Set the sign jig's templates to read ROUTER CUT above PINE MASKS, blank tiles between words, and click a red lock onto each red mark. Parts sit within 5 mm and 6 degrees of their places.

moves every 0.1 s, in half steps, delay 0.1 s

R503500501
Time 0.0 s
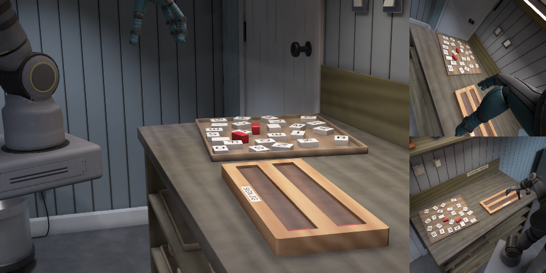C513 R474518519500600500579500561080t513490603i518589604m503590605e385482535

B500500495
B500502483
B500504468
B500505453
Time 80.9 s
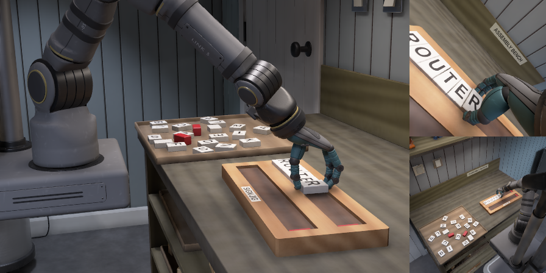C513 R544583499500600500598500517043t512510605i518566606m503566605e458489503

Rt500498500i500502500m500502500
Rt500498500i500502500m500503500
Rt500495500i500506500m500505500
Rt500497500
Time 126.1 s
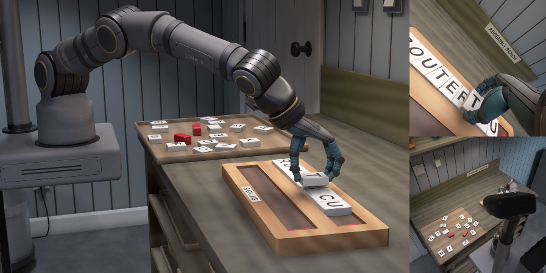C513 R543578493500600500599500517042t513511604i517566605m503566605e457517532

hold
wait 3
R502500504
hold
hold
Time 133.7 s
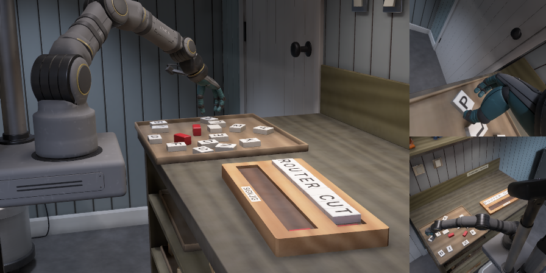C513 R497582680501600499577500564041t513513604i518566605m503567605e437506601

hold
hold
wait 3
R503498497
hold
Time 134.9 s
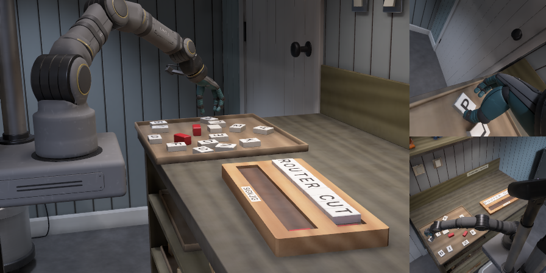C513 R497583680501600500577500564041t513513604i518566605m503567605e437507601

R499530498
R501524497
R501514497t500503500i500497500m500497500
R501508497t500505500i500495500m500495500
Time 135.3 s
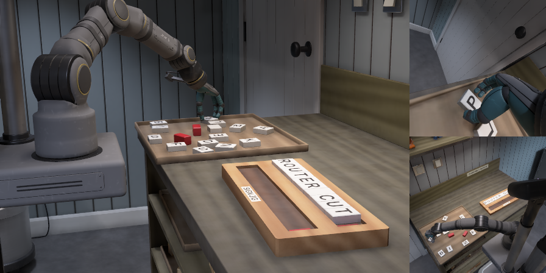C513 R497588680501600500576500565041t513513604i518566605m503567605e437509602

Rt500505500i500495500m500495500
Rt500505500i500495500m500495500
Rt500504500i500495500m500495500
Rt500499500i500499500m500499500
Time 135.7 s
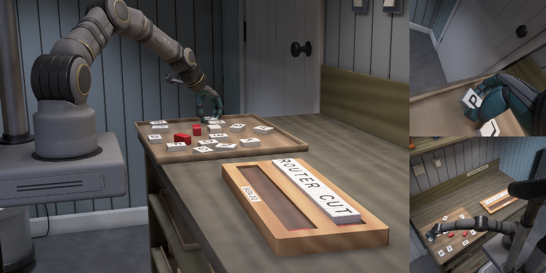C513 R497588680501600500576500565031t513517605i518560606m503560606e437509602

Rt500505499i500497499m500499499
Rt501511498i500494499m500498499
Rt501515496i500492498m500496498
R501488497t501514497
R501476497t501514497i500491498m500494499
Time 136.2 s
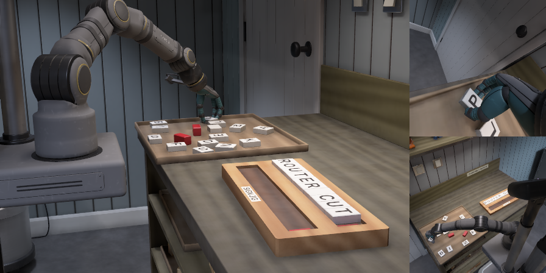C513 R497588680501600500576500565029t513518604i518560605m503561605e437509602

R500460496
R500452491501504502500
R505448473501512502500i499491498
R512452448500522500500
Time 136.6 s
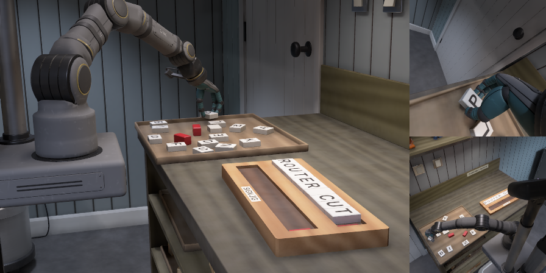C513 R497582679500600500577500564029t513518604i518560605m503560606e436504600

R516464411500536500500
R523476382500548500500
R527486358500558500500e443458476
R531494347500564500500
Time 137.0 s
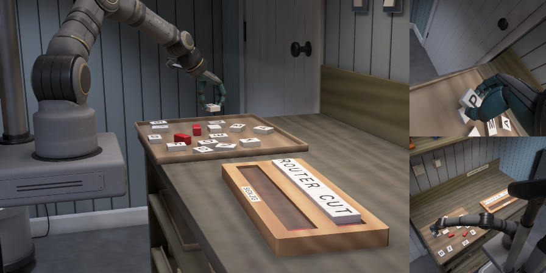C513 R500576664500600500589500545029t513518604i517560605m503560606e429496595

R531496343500566500500
R531498343500568500500
R529498342498568501500
R527500343498568501500
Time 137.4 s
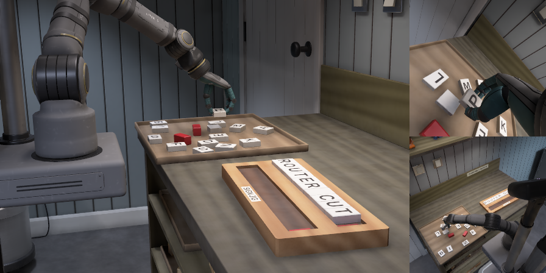C513 R505575637500600501600500507029t513518604i517560605m503560606e421491592

R526500341498566501500
R526500341497566499500
R525498339497566499500
R523498340497568499500
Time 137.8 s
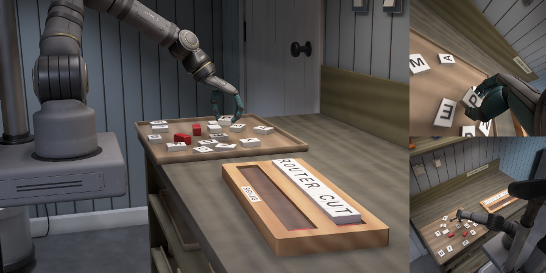C513 R509576609500600501594500467029t513518604i517560605m503560606e420490590

R522498341500568500500
R520500341500566500500
R520500341500566500500
R518502342498566501500
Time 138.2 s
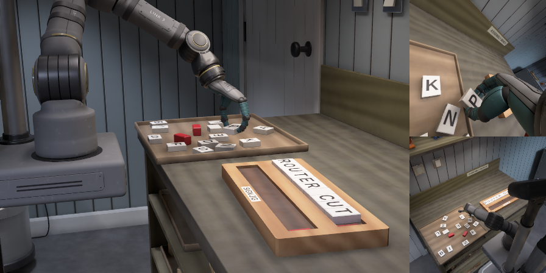C513 R513575581500600501573500432029t513518604i517560605m503560606e424491591

R518506342498566501500
R516510343498564501500
R514514353500560500500
R513516369500554500500
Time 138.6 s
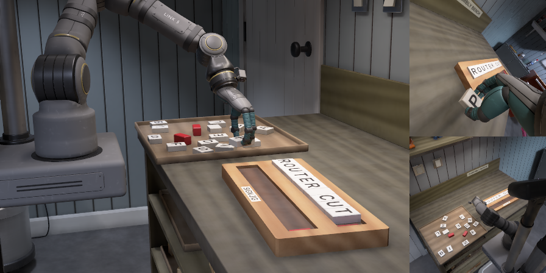C513 R516577553500600500541500409029t513518604i517560605m503560606e437494591

R510514401499540498500
R508510435497526499500
R502506466498514501500
R500502487500506500500
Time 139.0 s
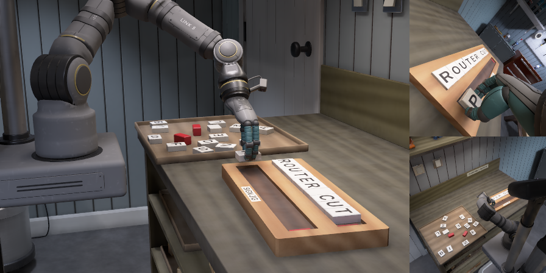C513 R517579537500600500519500402029t513518604i517560605m503560606e446497590

R501500497
hold
hold
Rt500514497
hold
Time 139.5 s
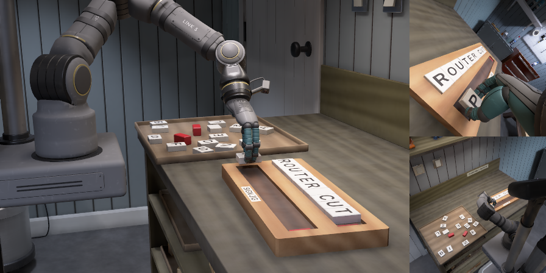C513 R517579536500600500517500401029t513518604i517560605m503560606e446497590

R500500500
hold
hold
hold
R500510500
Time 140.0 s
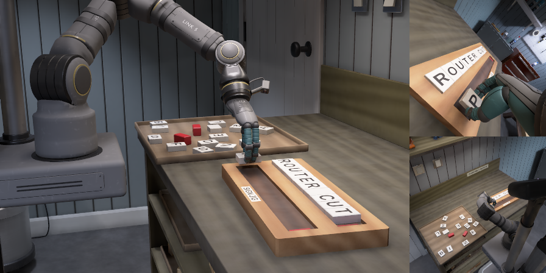C513 R517579536500600500517500401029t513518604i517560605m503560606e446497590

R501516502498498501500
R501520502
R501516502
R500512500
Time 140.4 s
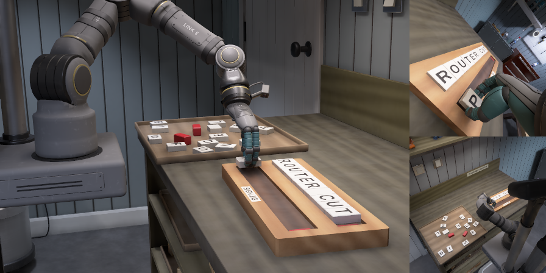C513 R517582537500600499518499402029t513518604i517560605m503560606e447499591

R502508499t500510498i500493499m500496498
R501506497t500503500i500498500m500499500
Rt500499500i500501500m500501500
Rt500499500i500501500m500501500
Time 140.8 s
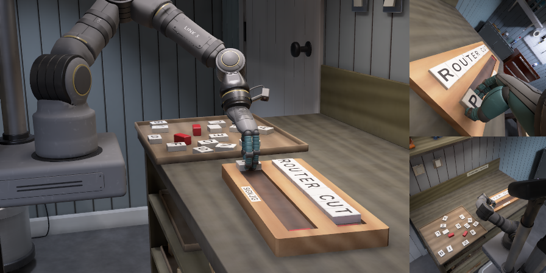C513 R517584537500600499518499402031t512517605i518560605m503561606e447499591

Rt500499500i500502500m500502500
Rt500498500i500503500m500503500
Rt500496500i500504500m500504500
Rt500497500
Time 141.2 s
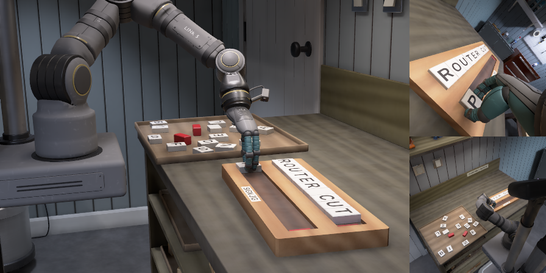C513 R517584537500600499518499402036t512515605i518564605m503564606e447499591

hold
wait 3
R500494500
R500486500
R499476507501498502500
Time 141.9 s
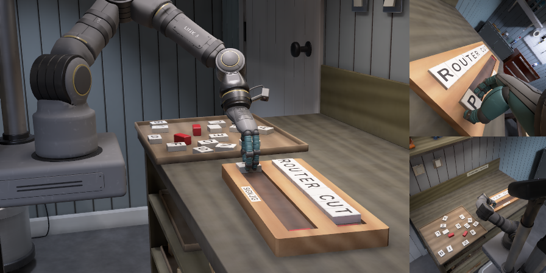C513 R517583537500600499518499402040t512513605i518565605m503566606e447499591

R498470519501494502500
R493470552500484500500
R488472576500476500500
R488482565500478500500e452478500
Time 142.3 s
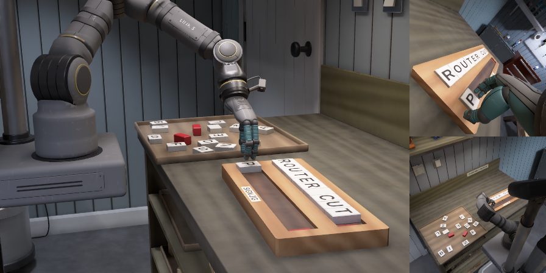C513 R516578544500600499526499403040t512513605i518565605m503566606e440496592

R493490534e478476486
R496496526500490500500t500497500i500503500m500503500e486476480
R490496569500478500500t500493500i500508500m500507500
R476496621500460500500i500507500
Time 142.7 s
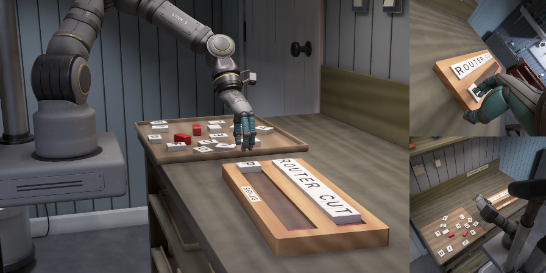C513 R515576552500600499535499406045t512510605i518569606m503569606e435492589

R465496655501450502500
R460498663501444502500
R455500661503444501500
R450500659502444499500
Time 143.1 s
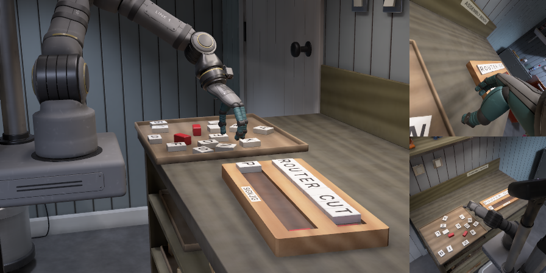C513 R508576580500600499563499422053t512506605i518573605m503572606e422490590

R441500655502444499500
R433500652501444502500
R424500647501444502500
R418500643501446502500
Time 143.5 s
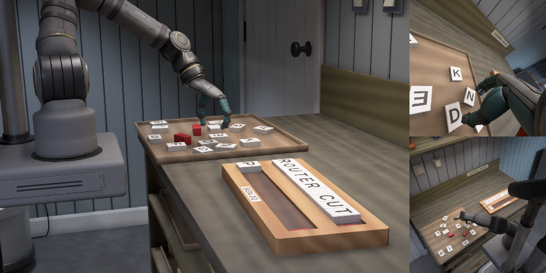C513 R497576608500600499586499448053t512506605i518573605m503572606e412490589

R410500640502446499500
R404504636502444499500
R398510633501444502500e472504495
R395518627501446502500e487504500
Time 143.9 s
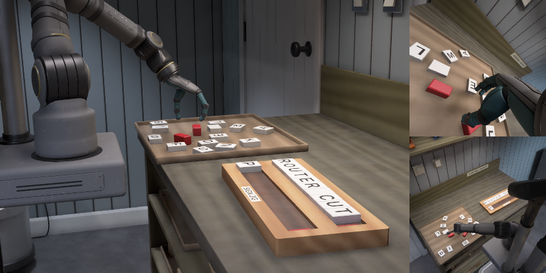C513 R480577633501600499598499480053t512506605i518573605m503572606e405491588

R400522618501450502500e496506506
R412524602503456501500e494512511
R436520571503468501500
R461514544501480502500
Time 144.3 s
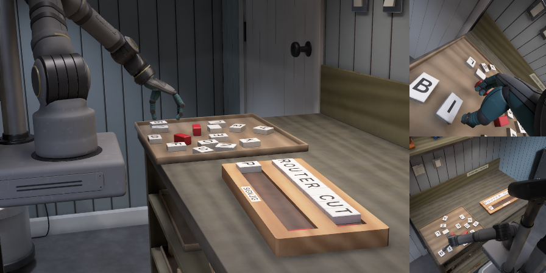C513 R464581652501600500600499507053t512506605i518573605m503572606e403492590

R481506522500490500500
R494502507
hold
hold
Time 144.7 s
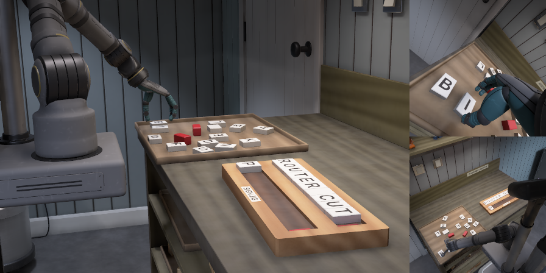C513 R461582654501600500599499512053t512506605i518573605m503572606e403493590

hold
hold
hold
R503498497
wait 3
R502510499
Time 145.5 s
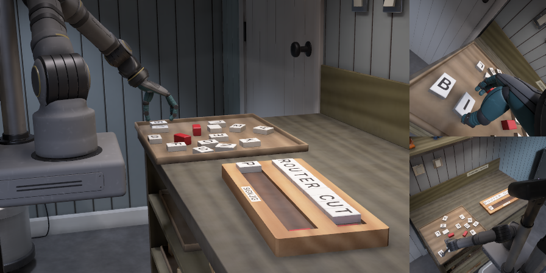C513 R461582654501600500599499512053t512506605i518573605m503572606e403493590

R502522499
R502530499501498502500
R502530499
R502524499
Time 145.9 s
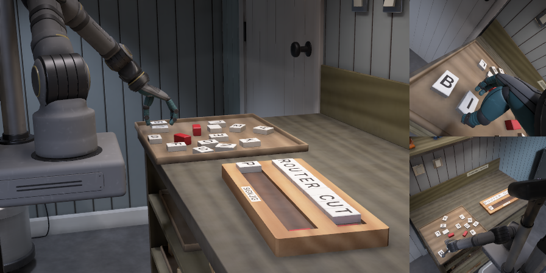C513 R461586654500600500599500512053t512506605i518573605m503572606e402495592

R502516499500500500500t501503500i500498500m500497500
R502508499t501506500i500496500m500495500
R502504499i500496500m500495500
Rt500505500i500495500m500494500
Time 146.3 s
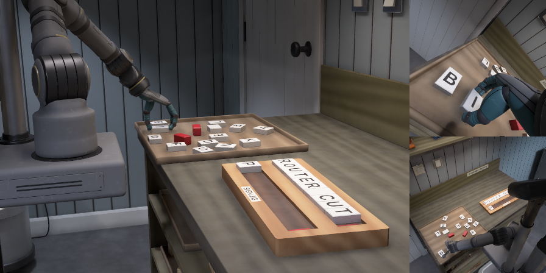C513 R461588654500600500599500512046t513510605i518570605m503569606e402496593

Rt500499500i500495500m500499500
Ri500495500
Rt500505500i500498500m500498499
Rt501512499i500496499m501496499
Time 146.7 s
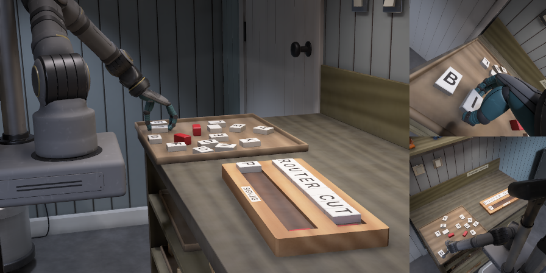C513 R461589654500600500599500512045t513509605i518566606m503567606e402497593

Rt501517498i500494499m501495499
R502488499t501515498i500493499
R502476499i500491499m500493499
R504460498
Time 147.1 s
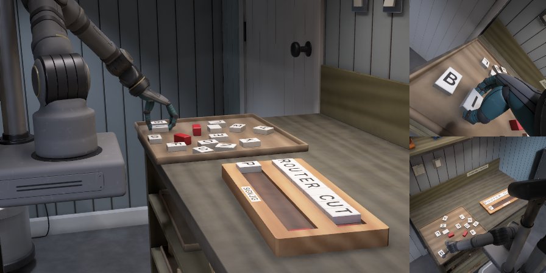C513 R461587654500600500599500512042t513512605i518567605m504567605e402496593

R508452494
R526450484
R551452472
R589462455
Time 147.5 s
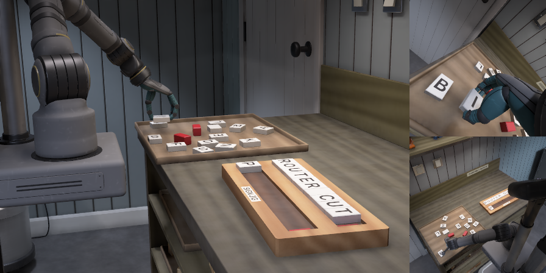C513 R465579652500600500599500512042t513512605i518566605m504566606e405491588

R619476437
R637488424500498500500
R642494415
R637498411
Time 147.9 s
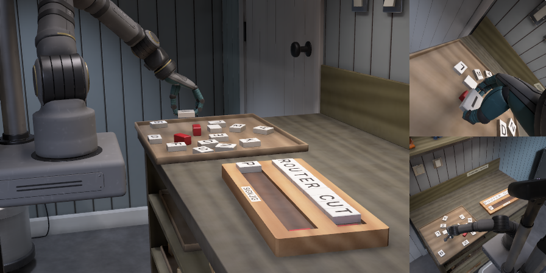C513 R487576640500600500599500513042t513512605i518566605m504566606e416487586

R631498407
R622500400
R611498396500498500500
R598498391
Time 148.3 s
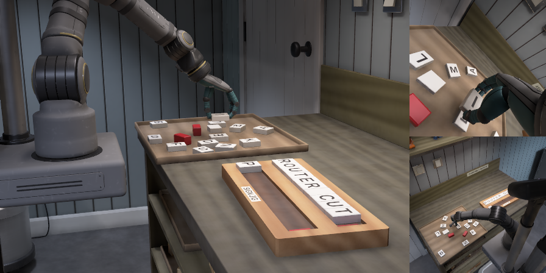C513 R509576624500600500599500514042t513512605i518566605m504566606e429485582

R586498386
R573498381502498499500
R562500375
R547500368
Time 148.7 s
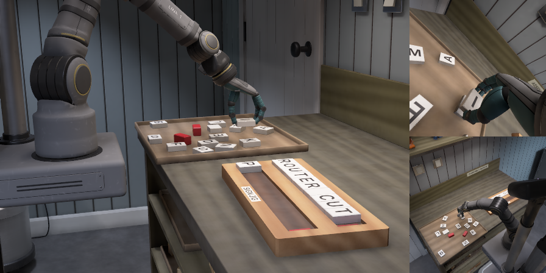C513 R523576603500600500599500515042t513512605i518566605m504566606e439482573

R534498363
R521498358
R509498357500498500500
R500498361
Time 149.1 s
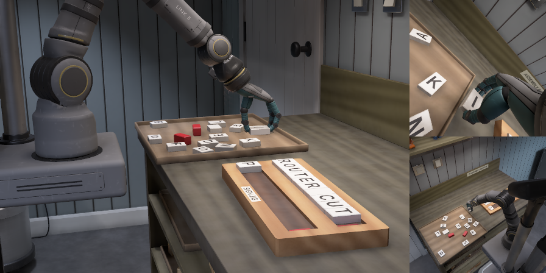C513 R527576579500600500599500516042t513512605i518566605m504566606e443479558

R494498371
R489500380e488494431
R483504382e486496436
R482508383e486500436
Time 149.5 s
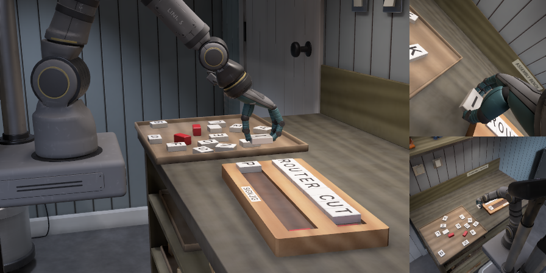C513 R525576557500600500599500516042t513512605i518566605m504566606e441477544

R478510380500498500500e485502434
R476514375
R475514377
R479514402
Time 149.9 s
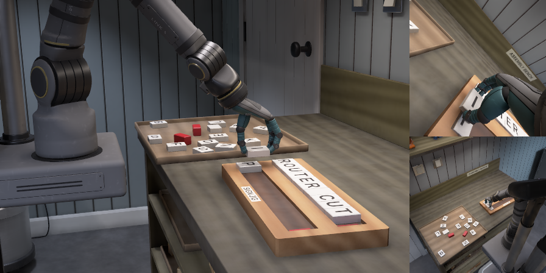C513 R521578536500600500599500517042t513512605i518566605m504566606e439478532

R485510434
R492506468
hold
hold
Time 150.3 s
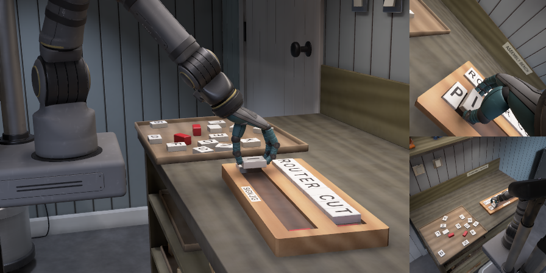C513 R519579528500600500599500517042t513512605i518566605m504566606e437479528

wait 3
R500500500
hold
hold
R500508500498498501500
R500514500498496501500
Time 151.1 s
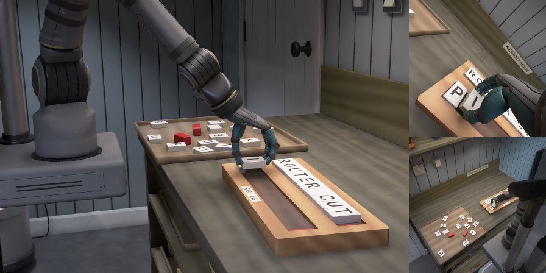C513 R519580528500600500599500517042t513512605i518566605m504566606e438479528

R501518502
R501514502
R500512504
R501510502t501511498i499494499m500495499
